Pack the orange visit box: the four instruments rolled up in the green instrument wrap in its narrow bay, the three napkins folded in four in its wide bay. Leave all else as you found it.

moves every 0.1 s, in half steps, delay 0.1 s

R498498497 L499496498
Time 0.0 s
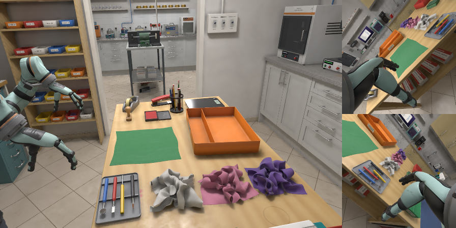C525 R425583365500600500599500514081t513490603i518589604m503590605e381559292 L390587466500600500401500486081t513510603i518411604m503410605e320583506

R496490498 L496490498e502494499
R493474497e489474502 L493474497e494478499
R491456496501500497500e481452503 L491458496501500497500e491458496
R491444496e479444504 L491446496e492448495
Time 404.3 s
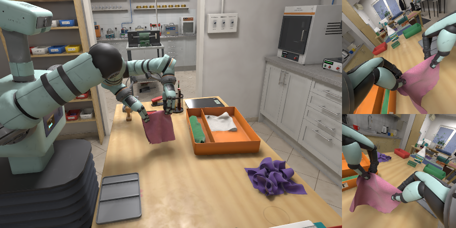C525 R473596455541588523548500412000t512531606i514544606m504542607e455527402 L492592465479597489455500589000t514466603i517453605m504454605e437563537

R503496486500474500500 L488498508499472503500
R504496488500472500500 L490496506498472501500
R504498488500472500500e512506456 L490496506500472500500
R506498487500472500500e512510456 L490496506500470500500
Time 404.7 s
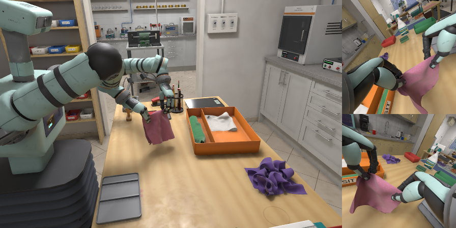C525 R474596453536588531566500425000t512531606i514544606m504542607e456526394 L490592467481597484436500577000t514466603i517453605m504454605e433561543

R507498488500472500500 L490496506499470498500
R508498490499472498500 L490496506501472497500
R508498490498474497500 L490498504498472497500
R511496491498474497500 L490496504498472497500
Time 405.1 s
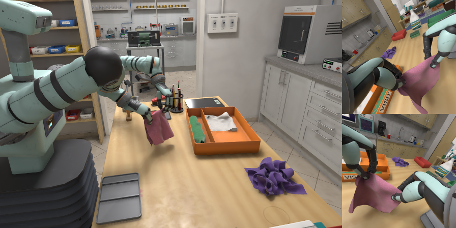C525 R475596451529588537580499441000t512531606i514544606m504542607e458527385 L489592469486597480421501561000t514466603i517453605m504454605e429558547

R513496491498472497500 L492498505498472497500
R513498491500472496500 L492496503498470497500
R513498491500472496500 L492496503500470496500
R515496493500472496500 L491498501500472496500
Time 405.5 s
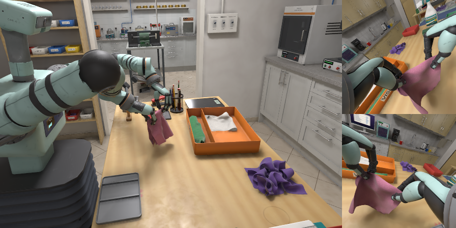C525 R479596450522588542592495461000t512531606i514544606m504542606e459528376 L487592470495597476408505539000t514466603i517453605m504454605e425555550

R515496493500472496500 L491496501500472496500
R516498495500470496500 L491496501501470497500
R516498495500470496500 L493496500501470497500
R517496494501472497500 L492496498500470496500
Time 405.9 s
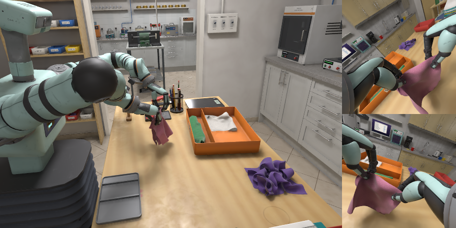C525 R482596449516588545598492480000t512531606i514544606m504542606e459530367 L486592471502597475402507520000t514466603i517453605m504454605e424553551

R517496496501472497500 L492498498500472496500
R513496499501476497500 L494498499501478497500e510490489
R511496498501484497500 L494496499499484498500
R503498498501492497500
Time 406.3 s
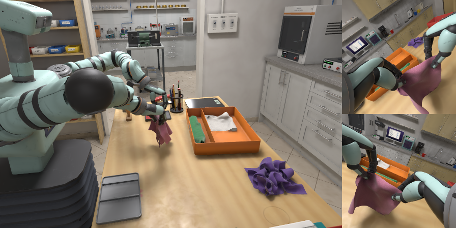C525 R486596449508588547599490502000t512531606i514544606m504542606e458533359 L486592470510597476401510499000t514466603i517453605m504454605e426551549

L497496499500498500500
hold
hold
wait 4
R497496499
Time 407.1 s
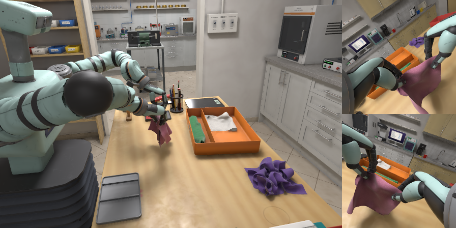C525 R486596449508588547599489504000t512531606i514544606m504542606e458534357 L485592470511596476401510497000t514466603i517453605m504454605e426551549

hold
Re501508497 L497496499e503504498
R499494498 Le503504501
Re501514494 Le504510500
Re501512494 Le506512501
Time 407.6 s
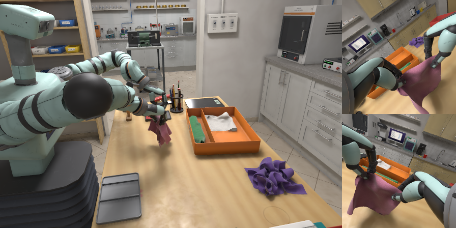C525 R486595449508588547599489504000t512531606i514544606m504542606e458535357 L485592470511596476401510497000t514466603i517453605m504454605e426551549

Re501516497 L497494499e507516500
Re501518494 Le507518500
Re501520494 Le507518500
Re501520494 Le507518500
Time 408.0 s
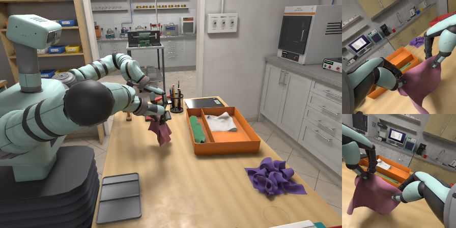C525 R486595449508588547599489504000t512531606i514544606m504542606e458538356 L485592471511596476401510497000t514466603i517453605m504454605e427554549

R496496500e501522494 L496496498e509522499
Re501524494 Le509522499
Re503528493 Le512526500
Re503526493 Le511524498
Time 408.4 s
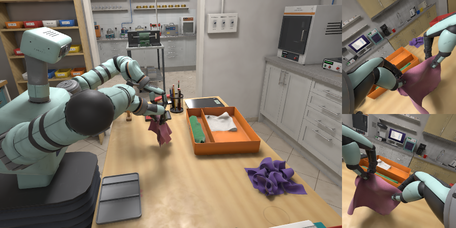C525 R486595449508588547599489504000t512531606i514544606m504542606e458543354 L485592470511596476401510497000t514466603i517453605m504454605e429558550

Re502526496 Le511522498
Re504530495 Le511526498
Re504534495 Le513528499
R499498498e505534497 Le515530498
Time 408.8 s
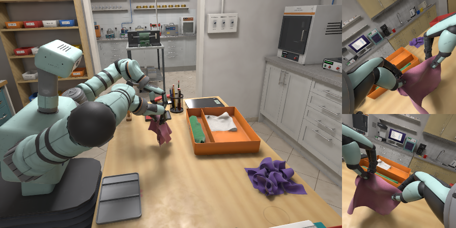C525 R486595449508588547599489504000t512531606i514544606m504542606e459549353 L485592470511596476401510496000t514466603i517453605m504454605e431564550

Re506532498 Le514528496
Re506528498 L497498499e512522497
Re506524501 Le511520498
R497498499e506518501 L497498499e510516496
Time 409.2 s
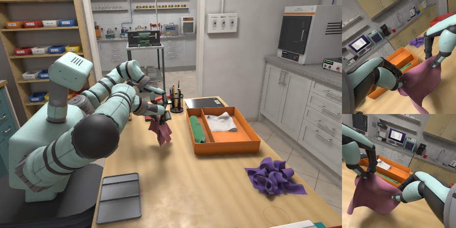C525 R486595449508588547599489504000t512531606i514544606m504542606e459555352 L485592470511596476401510497000t514466603i517453605m504454605e433569549

Re506516501 Le508514497
R500500500 L499500498
hold
R497498499
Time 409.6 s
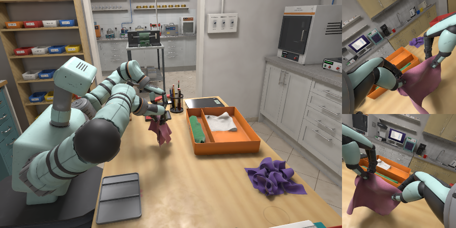C525 R486595449508588547599489504000t512531606i514544606m504542606e460558352 L485592471511596476401510497000t514466603i517453605m504454605e434571549

hold
L497498499
hold
hold
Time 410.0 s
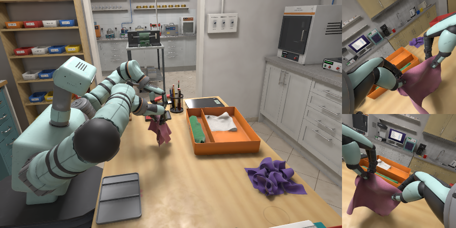C525 R486595449508588547599489504000t512531606i514544606m504542606e460558352 L485592470511596476401510497000t514466603i517453605m504454605e434571549

hold
hold
hold
hold
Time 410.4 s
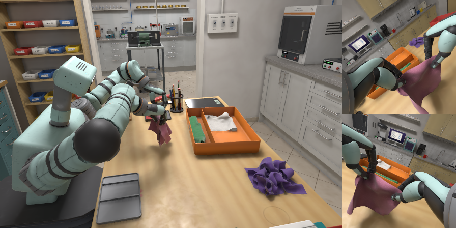C525 R486596449508588547599489504000t512531606i514544606m504542606e460558352 L485592471511596476401510497000t514466603i517453605m504454605e434571549

hold
hold
hold
R508502502499500498500 L508500502501498497500
R520504506500500496500 L520504506501498494500
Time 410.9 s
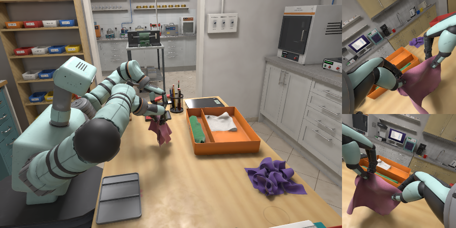C525 R486596449508588547599489504000t512531606i514544606m504542606e460558352 L486592471511596476401511496000t514466603i517453605m504454605e434571549

R534508509500500493500 L533508510501500490500
R544512512501500490500 L544510512500500488500
R548514512501500490500 L548510512501500490500
R549512506500500493500 L549510509500500493500
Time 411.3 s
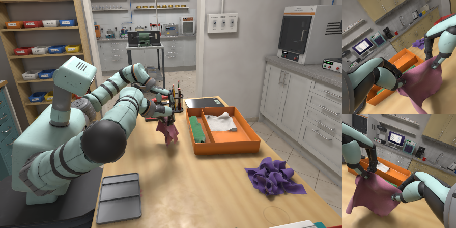C525 R495598451513587547599483504000t512531606i514544606m504542606e462560355 L494595473518596476402517496000t514466603i517453605m504454605e435575550

R548510505498500494500 L549510506501498494500
R548510505500500496500 L548512505501498494500
R548510508500500496500 L549512506500500496500
R548512508500500496500 L549512506500500496500
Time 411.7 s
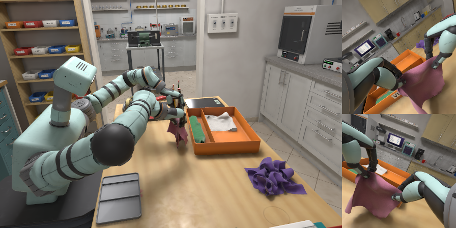C525 R507601453516587546598480504000t512531606i514544606m504542606e466563357 L506598475521595477402520496000t514466603i517453605m504454605e439579548

R546512506500500496500 L548512508
R545514504 L546512506498500497500
R545514504 L548514505
R545516504499502498500 L548516505
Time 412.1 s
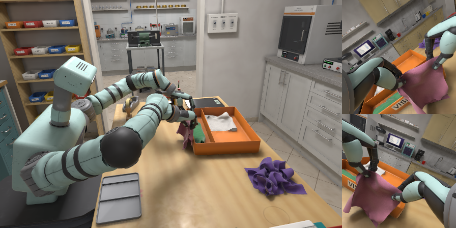C525 R517605454517587546598478504000t512531606i514544606m504542606e469567360 L517601476522595476403522496000t514466603i517453605m504454605e443584546

R543516504498502497500 L548516505500500496500
R543514504 L548516505
R543512504500500496500 L545514504498500497500
R544510503500500496500 L547512503497500495500
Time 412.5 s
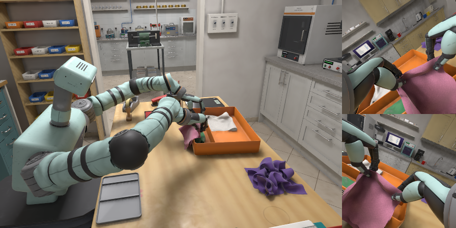C525 R527608455518588545597477504000t512531606i514544606m504542606e472571363 L527605477523594476403523496000t514466603i517453605m504454605e448588543

R544508503500500496500 L550512504498500494500
R544510503498502494500 L548512505498500494500
R545508504500502493500 L548510505498500494500
R544508505500500493500 L549510506498500494500
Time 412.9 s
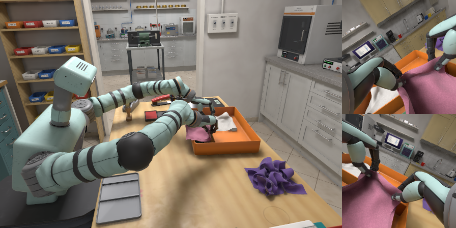C525 R537611456521587544597475504000t512531606i514544606m504542606e475575367 L538608478526593474403526496000t514466603i517453605m504454605e452593539

R543510504498500494500 L548512505497500492500
R544510503499502491500 L545514504498500489500
R544514505499502491500 L545516504498500489500
R543516504499500491500 L544518505496500490500
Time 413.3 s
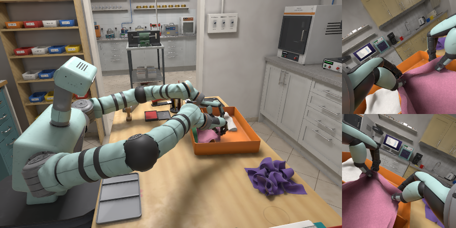C525 R548614457526587543595470504000t513531606i514544606m504542606e477579372 L550611479530591473405530496000t514466603i517453605m504454605e456597534

R534512502499500491500 L534516505497500492500
R523508502 L523510502498500494500
R509502499 L510502501
R499498498
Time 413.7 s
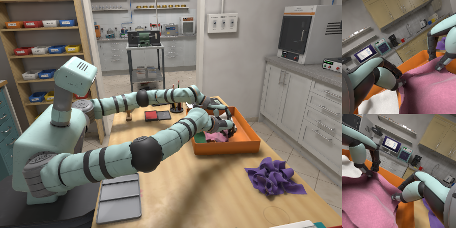C525 R556617458530586542594466504000t513531606i514544606m504542606e479583376 L558615480535589471406535496000t514466603i517453605m504454605e458601530

hold
hold
hold
hold
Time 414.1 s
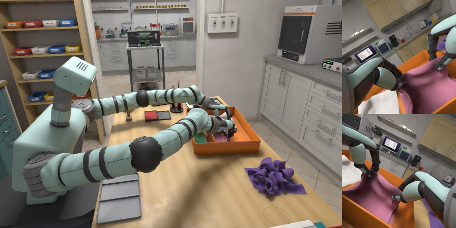C525 R556617458530586542594465504000t513531606i514544606m504541606e479583377 L559616480535589471407536496000t514466603i517453605m504454605e458601529

hold
hold
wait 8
R504500500501500497500 L504498500499500498500
R513502501500500496500 L513502501
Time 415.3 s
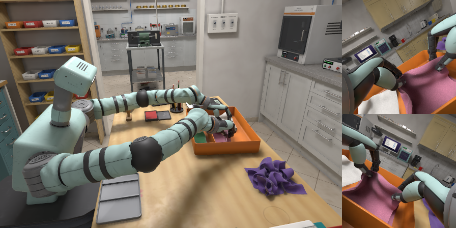C525 R557617458530586542594465504000t513531606i514544606m504541606e479583377 L559616480535589471407536496000t514466603i517453605m504454605e458601529

R523508502500500496500 L521506503500500496500
R528510503498500494500 L528508503498500494500
R530512502498502494500 L530512502498500494500
R527514502498502494500 L527512502500500493500
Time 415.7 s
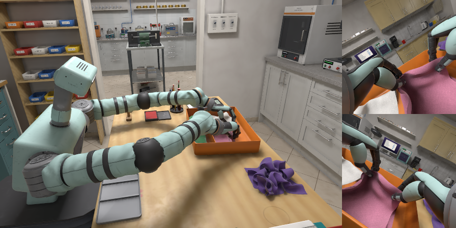C525 R562620459533585541592462504000t513531606i514544606m504542606e480586380 L564617481537588470408538496000t514466603i517453605m504454605e460602525

R527514502500500493500 L525514503500500493500
R527512502498500494500 L525514503498500494500
R524514501 L525516503497502495500
R522516500500502496500 L523516502
